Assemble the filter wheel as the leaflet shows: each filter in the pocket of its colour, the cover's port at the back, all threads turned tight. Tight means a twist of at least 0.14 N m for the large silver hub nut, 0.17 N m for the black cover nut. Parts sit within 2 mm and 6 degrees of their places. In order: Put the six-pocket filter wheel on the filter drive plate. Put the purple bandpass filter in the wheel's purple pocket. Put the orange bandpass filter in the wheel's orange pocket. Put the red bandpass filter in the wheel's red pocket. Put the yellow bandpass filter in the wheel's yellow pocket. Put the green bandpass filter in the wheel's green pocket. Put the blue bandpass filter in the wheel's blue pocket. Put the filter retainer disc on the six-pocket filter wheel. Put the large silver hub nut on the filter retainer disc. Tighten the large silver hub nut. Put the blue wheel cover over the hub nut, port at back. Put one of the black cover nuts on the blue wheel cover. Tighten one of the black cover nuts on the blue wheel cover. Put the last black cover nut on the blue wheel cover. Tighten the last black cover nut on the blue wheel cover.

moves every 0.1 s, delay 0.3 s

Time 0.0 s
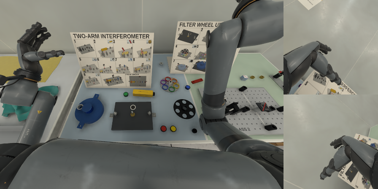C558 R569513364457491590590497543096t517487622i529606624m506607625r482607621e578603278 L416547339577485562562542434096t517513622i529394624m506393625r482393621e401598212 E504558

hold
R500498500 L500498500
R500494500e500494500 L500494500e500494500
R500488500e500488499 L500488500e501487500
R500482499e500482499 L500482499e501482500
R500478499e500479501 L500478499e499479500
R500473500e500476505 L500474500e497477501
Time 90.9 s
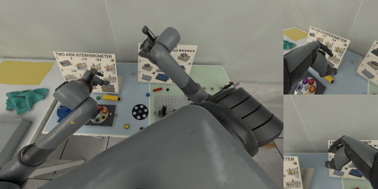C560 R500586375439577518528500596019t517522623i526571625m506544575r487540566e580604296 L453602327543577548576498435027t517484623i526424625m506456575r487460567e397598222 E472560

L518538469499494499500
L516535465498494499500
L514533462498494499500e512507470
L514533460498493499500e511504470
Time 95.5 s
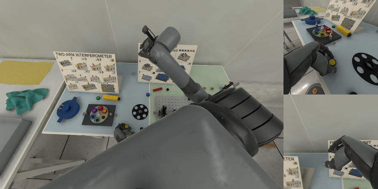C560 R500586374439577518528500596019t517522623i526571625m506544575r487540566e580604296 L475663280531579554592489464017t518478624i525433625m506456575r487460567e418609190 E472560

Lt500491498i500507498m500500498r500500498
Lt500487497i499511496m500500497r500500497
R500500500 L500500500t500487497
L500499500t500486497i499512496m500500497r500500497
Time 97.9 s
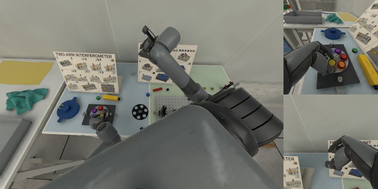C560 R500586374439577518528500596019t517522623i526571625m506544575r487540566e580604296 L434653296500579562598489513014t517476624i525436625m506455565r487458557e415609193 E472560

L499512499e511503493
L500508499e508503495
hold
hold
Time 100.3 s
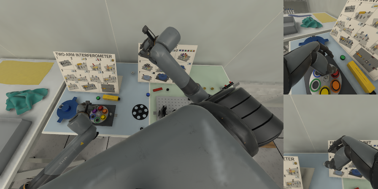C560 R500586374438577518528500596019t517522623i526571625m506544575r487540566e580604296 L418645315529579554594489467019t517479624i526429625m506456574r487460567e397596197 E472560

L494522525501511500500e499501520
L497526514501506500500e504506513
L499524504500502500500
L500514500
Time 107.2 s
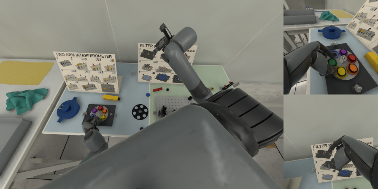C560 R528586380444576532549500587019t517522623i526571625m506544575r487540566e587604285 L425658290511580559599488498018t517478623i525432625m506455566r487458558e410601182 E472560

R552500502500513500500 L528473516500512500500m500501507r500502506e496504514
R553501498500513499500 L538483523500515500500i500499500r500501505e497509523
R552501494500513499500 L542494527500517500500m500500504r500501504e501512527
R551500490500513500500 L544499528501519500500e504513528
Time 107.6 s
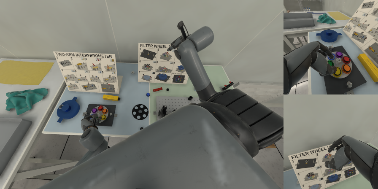C560 R551586383451576542565501576019t517522623i526571625m506544575r487540566e590605278 L432647294517580558599488488018t517478623i526430625m506456570r487459563e409601184 E472560

R550500487500513500500 L545500527501519500500m500500502e504512530
R550500485500513499500 L545500527500519499500e504510532
R550500485500513499500 L545500527500519499500e505509534
R550500486500513500500 L545500528501518500500e506508536
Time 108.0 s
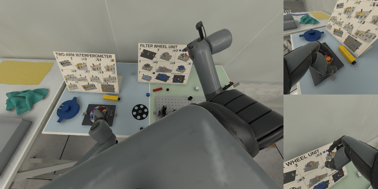C560 R574586379460576550578501562019t517522623i526571625m506544575r487540566e592605269 L451645306531580552592489462019t517478623i526429625m506456574r487460566e410607197 E472560

R547500487500512500500 L545500528501518500500e507506537
R538500489500510499500 L546499528500519499500e508503538
R527500492500507499500 L546500528500519499500e509501540
R514500496500504500500 L545500528500519499500e510499541
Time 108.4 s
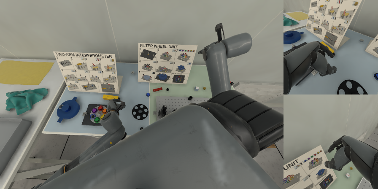C560 R596586373470576557589500546019t517522623i526571625m506544575r487540566e592605261 L472645318544579542578489439019t517478623i526429625m506456575r487460567e413610213 E472560

L545500528500519499500e511497541
L545499528501518499500e513495542
R499500500 L544502527501518500500e515493541
L537511524500515500500e517493533
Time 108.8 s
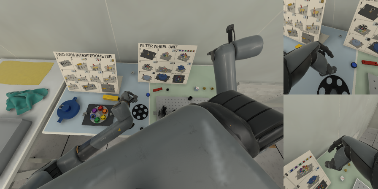C560 R604586371474576559592500540019t517522623i526571625m506544575r487540566e592605259 L492645329554579528557489419019t517478623i526429625m506456575r487460567e418610231 E472560

L529520518500512499500e517495523
L516524510500507499500e513500510
L504523504e508503501
L499516500e504503498
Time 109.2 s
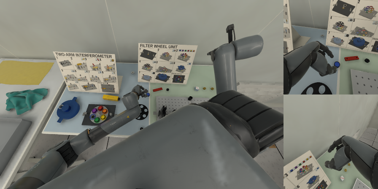C560 R604586371474576559592500540019t517522623i526571625m506544575r487540566e592605259 L509650339559579515537489408019t517478623i526429625m506456575r487460567e425607245 E472560

hold
hold
hold
L503504505t500505500i501495500
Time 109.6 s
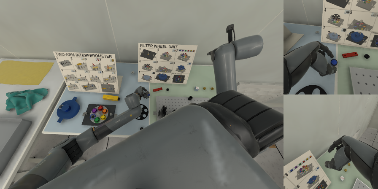C560 R604586371474576559592500540019t517522623i526571625m506544575r487540566e593605259 L510656340560579513535489407019t517478623i526429625m506456575r487460567e427608246 E472560

L505509509
L505511508
L504511506
L502511503
L501509501
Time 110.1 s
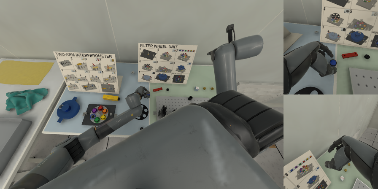C560 R604586371474576559592500540019t517522623i526571625m506544575r487540566e592605259 L512659342560579513535489407025t517482623i526425625m506456575r487460567e431608248 E472560

L499506500
hold
hold
Lt500496500i500503500
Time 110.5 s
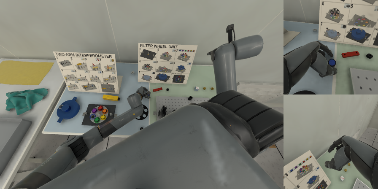C560 R604586371474576559592500540019t517522623i526571625m506544575r487540566e592605259 L513663344560579513535489407026t517483623i526424625m506456575r487460567e433609248 E472560

Lt500494500i500505500
hold
Lt500496500i500505500
Lt500497500i500505500
Lt500497500i500505500
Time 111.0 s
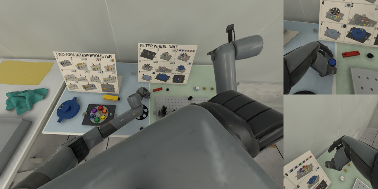C560 R604586371474576559592500540019t517522623i526571625m506544575r487540566e592605259 L513664344560579514535489407020t517479623i526427625m506456575r487460567e433609248 E472560

Lt500496500i500505500
Li500502500
Li500504499
Lt500493498i499507497m500500497r500500498
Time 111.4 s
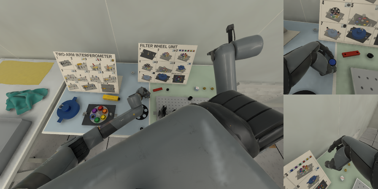C560 R604586371474576559592500540019t517522623i526571625m506544575r487540566e592605259 L513663343560579513535489407015t517476624i525433625m506456575r487460567e433609248 E472560

Lt500494498i500506498r500500497
L499499500t500494499m500500497
L499496500m500500497r500500497
L500485500m500500497r500500497
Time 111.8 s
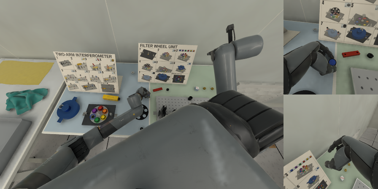C560 R604586371474576559592500540019t517522623i526571625m506544575r487540566e592605259 L513663343560579513535489407014t517476623i525434624m506456573r487460565e433609248 E472560

L498473499501499500500m500500497e489495504
L489464496500496500500
L478461492500493500500t501494499i499506499m500500498r500499498
L464472487500488500500t501492499i499507499m500500497
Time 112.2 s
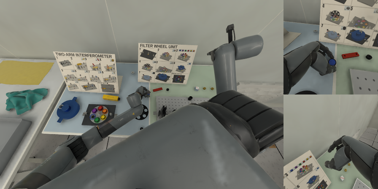C560 R604586371474576559592500540019t517522623i526571625m506544575r487540566e592605259 L512657343560579514536490407014t516475624i525434624m506456569r487460561e430608248 E472560

L454486484500484500500i499508498r500499498e479505471
L449496482500482500500t502490498i499510498m500500497r500499498e481505467
L449500483500482500500t502489497i499511497m500499498r500499498e484504465
L448501483500481500500t503488497i499512497m500499498r500499498e487503466
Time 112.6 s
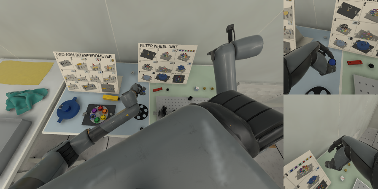C560 R604586371474576559592500540019t517522623i526571625m506544575r487540566e592605259 L497645339557579524551489415013t516475624i525434625m506456566r487459559e421609240 E472560

L448501484500481500500e488502468
L448501485500481500500r500499499e490501470
L448501486500481500500i499512496e491499472
L448501486500482500500e493498474
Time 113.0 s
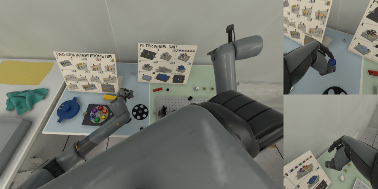C560 R604586371474576559592500540019t517522623i526571625m506544575r487540566e592605259 L475645332548579539573489432013t516474623i525434625m506455564r487458557e415610225 E472560

L448501486500482500500e494497475
L449501484500481501500e495497476
L451500480500481501500e497497476
L455500474500481500500e498497473
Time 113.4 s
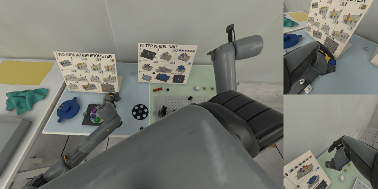C560 R604586371474576559592500540019t517522623i526571625m506544575r487540566e592605259 L452645326536578551588489454013t516475623i525435625m506455564r486457557e411609213 E472560

L458501469500480500500e499496471
L463501463500480500500e502495468
L467502459500481500500e503493466
L471505460500483501500e504493468
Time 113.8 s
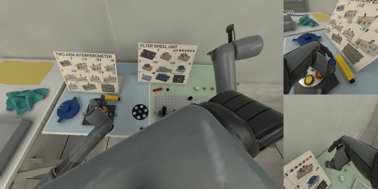C560 R604586371474576559592500540019t517522623i526571625m506544575r487540566e592605259 L431645316520579559598489481013t516475623i525435625m506455564r486457557e410607201 E472560

L475510464500485501500e505494473
L484517478500490500500e505497484
L494520491t503490498i499510497
L499514498t503491498i499509497
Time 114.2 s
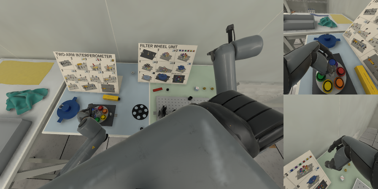C560 R604586371474576559592500540019t517522623i526571625m506544575r487540566e592605259 L417647299504578562599489507013t516475623i525435625m506455564r486457557e411604187 E472560

Lt502495499i499505499
L500501500m500500501r500501501
Lm500500502r500501502
L500501500
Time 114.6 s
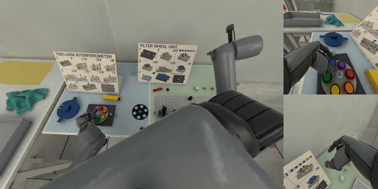C560 R604586371474576559592500540019t517522623i526571625m506544575r487540566e592605259 L416653297502578562599489510014t517475623i525434625m506455564r486457557e412604185 E472560

L500507500
L501513499500500499500
L501513499
L501510499
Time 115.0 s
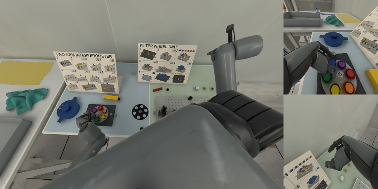C560 R604586371474576559592500540019t517522623i526571625m506544575r487540566e592605259 L416654297502578562599489510014t517475623i525434625m506455566r487458558e413604186 E472560

L500506500
L500502500
hold
hold
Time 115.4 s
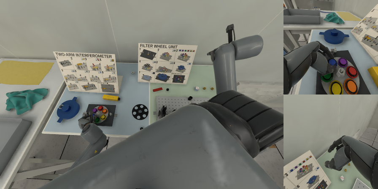C560 R604586371474576559592500540019t517522623i526571625m506544575r487540566e592605259 L416659296503578562599488510014t517475623i525434625m506455566r487458559e414605186 E472560

L500500500498500499500t501496500i500505499m500500501
Lt500499500i500502500
L500499501498500500500t500501500i500499500m500500499
Li500498500m500500499
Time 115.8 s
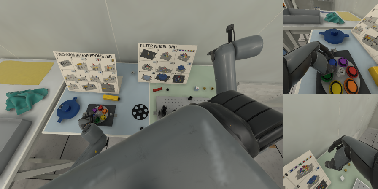C560 R604586371474576559592500540019t517522623i526571625m506544575r487540566e592605259 L416659296503579561599488510014t517475624i525434625m506455566r487458559e414605186 E472560

L500500500t500502500i500498500
L500498500t500502500i500497500
L500488499t500503500i500497500e495496499
L500478499t500501500i500497500m500500502r500500501e493495498
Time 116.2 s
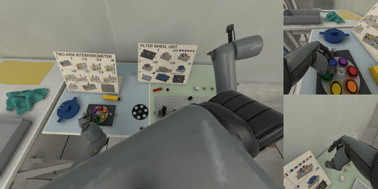C560 R604586371474576559592500540019t517522623i526571625m506544575r487540566e592605259 L416658296503580560599488511017t517477624i525432625m506455565r487458559e414605186 E472560

L500475500m500501505r500501504
L500477500m500501507r500501505
L500486500m500500506r500501505
Lm500500504r500501504
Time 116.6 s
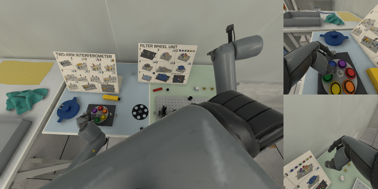C560 R604586371474576559592500540019t517522623i526571625m506544575r487540566e592605259 L416651296503580560599488511020t517479624i526429625m506456567r487458560e412604186 E472560

Li500501500m500500503r500501503
hold
Lr500500501
Lt500503501i501495501
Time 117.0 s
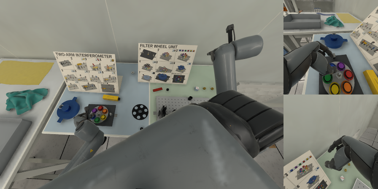C560 R604586371474576559592500540019t517522623i526571625m506544575r487540566e592605259 L416647296503580560599488511020t517479624i526429625m506456574r487460566e412604186 E472560

Lt499514502i501483502
Lt500525500i503474500
Lt500529497i502475498
Lt501522496i502481496
Lt500512497
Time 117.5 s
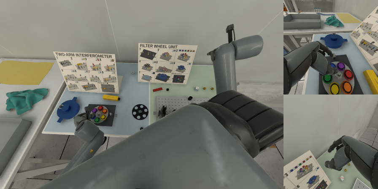C560 R604586371474576559592500540019t517522623i526571625m506544575r487540566e592605259 L416647296503580560599488511040t516491626i527413627m506456575r487460567e412604186 E472560

hold
hold
hold
hold
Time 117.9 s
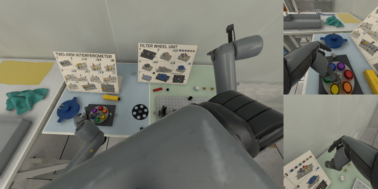C560 R604586371474576559592500540019t517522623i526571625m506544575r487540566e592605259 L416647296503580560599488511071t517513622i529394623m506456575r487460567e412604186 E472560

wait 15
L501488500500501500500t500491502i499507502
L505477501500503500500t500485502i499513502e495497501
L518483502499508502500t500483498i498516499e494498504
L531493504497514503500t500487493i499512496e496500506
L536502505497517503500t500488487i499510490e498502508
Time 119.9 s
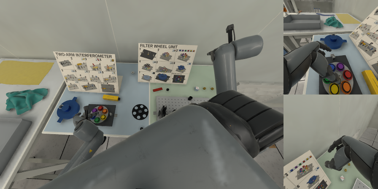C560 R604586371474576559592500540019t517522623i526571625m506544575r487540566e592605259 L417642296505580560599488509060t517506623i528401625m506456575r487460567e411603186 E472560

L538507505497517503500t500489487i499511486e499503509
L538508504497517503500t500493494i499508493e500503510
L539508505497518503500t500498500i500502500m500500499r500500499e500503511
L538509505496518502500t500500498i500500497m500500501r500500501e501505513
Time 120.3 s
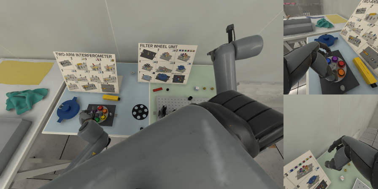C560 R604586371474576559592500540019t517522623i526571625m506544575r487540566e592605259 L432642298514583554599493486033t517487612i527419615m506456575r487460567e410604189 E472560

L539509505496518502500t500502500i500499499m500500501r500500501e501506514
L539509505497518503500t500498500i500502499m500500499r500500499e502506516
L538509505497517503500t500499499i500501498m500500499r500500499e503506517
L538508505497517502500t500500499i500500499e503506518
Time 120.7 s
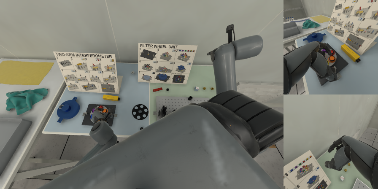C560 R604586371474576559592500540019t517522623i526571625m506544575r487540566e592605259 L450646300523587544592496461029t517485609i527422611m506456575r487460567e410606195 E472560

L538508505497518502500t500498499i500502499m500500499r500500499e504506519
L539508505496518503500t501495499i500505499m500500497r500500497e505506521
L539508505496517503500t500501500i500499500m500500501r500500501e507505523
L538509505497517502500t500500499i500500499m500500501r500500501e507505523
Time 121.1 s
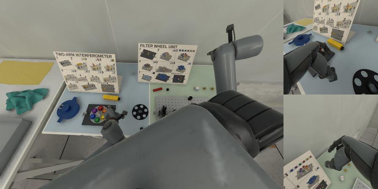C560 R604586371474576559592500540019t517522623i526571625m506544575r487540566e592605259 L467650302529590534578497438029t517484609i527423611m506456574r487460566e412609203 E472560

L538509505497518502500i500499499m500500502r500500502e508505523
L538508505497518503500m500500501r500500501e510505525
L536508505497516503500e511503525
L527511504497512502500
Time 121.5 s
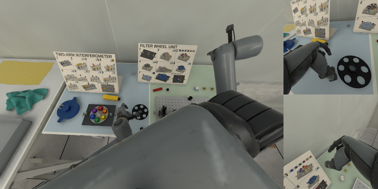C560 R604586371474576559592500540019t517522623i526571625m506544575r487540566e592605259 L484654303532592521559497420026t517483608i527424609m506456574r487460566e416612214 E472560

L516513502498507500500
L506509500
hold
L499500500500500500500
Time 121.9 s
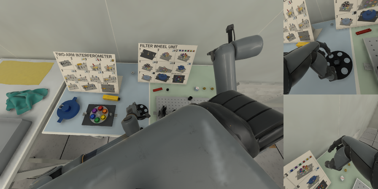C560 R604586371474576559592500540019t517522623i526571625m506544575r487540566e592605259 L496659305532594511544495410026t517483608i527425609m506456575r487460567e420613222 E472560

hold
L501501501
L504507506
L506514511
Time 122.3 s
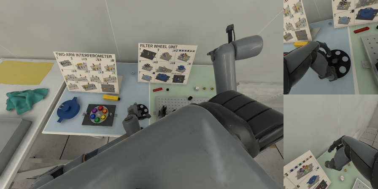C560 R604586371474576559592500540019t517522623i526571625m506544575r487540566e592605259 L496660305532594511543495410026t517483608i527425609m506456575r487460567e420613222 E472560

L504516510
L502514505
L500508501
hold
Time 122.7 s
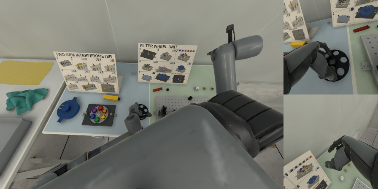C560 R604586371474576559592500540019t517522623i526571625m506544575r487540566e592605259 L498665308532594510543495410026t517483608i527425609m506456575r487460567e423614224 E472560

hold
hold
Lt500498500i500502500
Lt500495500i500505500
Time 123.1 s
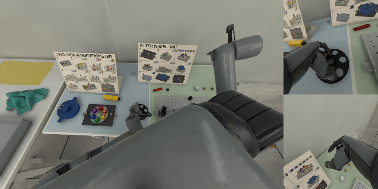C560 R604586371474576559592500540019t517522623i526571625m506544575r487540566e592605259 L498666309533594511543495410025t518483607i527425609m506456575r487460567e423614224 E472560

hold
Li499504500
Li499504500
Lt499498500i500504500
Lt499497500i500504500
Lt499496500i500499500
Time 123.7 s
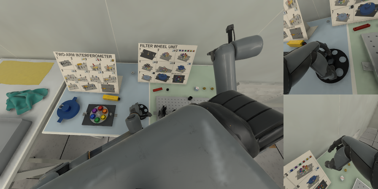C560 R604586371474576559592500540019t517522623i526571625m506544575r487540566e592605259 L498667309533594511543495410019t518479607i526430608m506456575r487460567e423614224 E472560

Lt499499500i500501500
Lt500496499i500505498m500500497r500500498
Lt500493499i499509497r500500497
Lt500492498m500500497
Lt500491498i499509497m500500497r500500497
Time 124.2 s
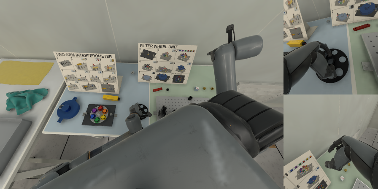C560 R604586371474576559592500540019t517522623i526571625m506544575r487540566e592605259 L499667309533594511543495410016t518477607i526432609m506456574r487460566e423614224 E472560

L499500500m500500497r500500497
L499497500i499510496m500500497e496498502
L499487500m500500497r500500497e495498503
L499474500t501493498i499509497m500500497e494498502
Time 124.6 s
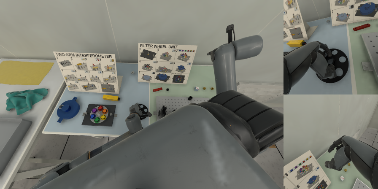C560 R604586371474576559592500540019t517522623i526571625m506544575r487540566e592605259 L498666309533594511543495410015t518476607i526433609m506456570r487460562e423614224 E472560

L493462499t501496499i499506498m500500497r500499497e491496500
L484456498500499500500i499507497m500500497e486494498
L470465497500498500500t502494498r500499498e479491492
L457477496500497500500t502493497i499509496m500499498r500499498e472488484
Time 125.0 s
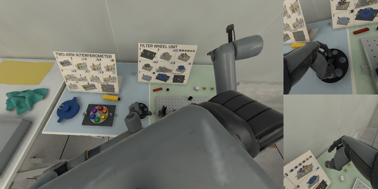C560 R604586371474576559592500540019t517522623i526571625m506544575r487540566e592605259 L497656308532594511543495410015t517476608i526433609m506456566r487460559e421613225 E472560

L450488496500496500500t502492497r500499499e469485478
L448496496500496500500i499510495r500499499e470483476
L447499496500495500500e471480474
L447500496500495501500e473477474
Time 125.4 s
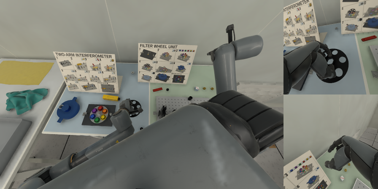C560 R604586371474576559592500540019t517522623i526571625m506544575r487540566e592605259 L480645307532594512547495412015t517476608i526433609m506455564r487458557e410608219 E472560

L448500496500496501500e475475475
L448500496500496500500e477474476
L447500496500495500500e479473477
L448500495500495500500e481472478
